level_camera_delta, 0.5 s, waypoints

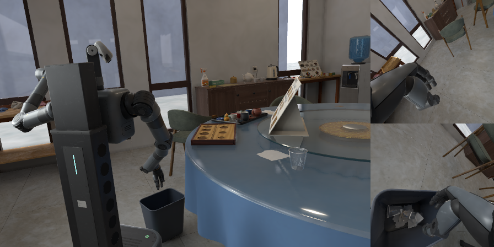R -244 840 1709, 11 96 -26, 8 25 96, 52, tips 17 13 123, 27 81 125, 6 81 125, -13 40 67. L -845 213 1776, 0 100 -1, -22 -1 -97, 22, tips 17 -28 123, 25 -66 125, 6 -66 124, -13 -40 67. Base. Camera 1212, -2 23 97, 100 7 0

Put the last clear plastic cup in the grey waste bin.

R519304540500509478528t500486500i502513500m500513500r500500500 L500500500500500500501t500500500i500500500m500500500r500500500 B500500500
